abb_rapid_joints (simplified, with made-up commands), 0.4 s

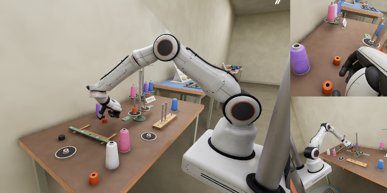R joints -21 48 79 -72 69 132, 783 100 48, 42 0 -91, 0 -100 0, 25, tips 24 34 155, 24 98 157, 9 62 105, -14 57 94, -30 56 85. Torso joints 438. Base. Camera -11 640 458, 62 -73 -27, -76 -65 3
MoveAbsJ [-21.3,47.9,79.5,-71.7,69.3,131.9], v10, fine, tool0;
g_MoveTo 24.8;
Set_thumb [23.8,34.2,154.7];
Set_index [23.8,98.4,156.6];
Set_middle [9.1,62.2,105.3];
Set_ring [-13.9,56.9,93.9];
Set_little [-30.0,55.5,84.9];
Set_torso [437.6];
Set_base [0.0,0.0,0.0];

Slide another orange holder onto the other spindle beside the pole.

MoveAbsJ [-21.0,49.5,77.4,-71.5,69.5,131.2], v30, fine, tool0;
g_MoveTo 24.5;
Set_thumb [24.0,34.0,154.7];
Set_index [23.8,98.1,156.6];
Set_middle [9.2,61.8,105.0];
Set_ring [-14.1,57.4,93.6];
Set_little [-29.6,55.8,84.3];
Set_base [0.1,0.1,0.0];
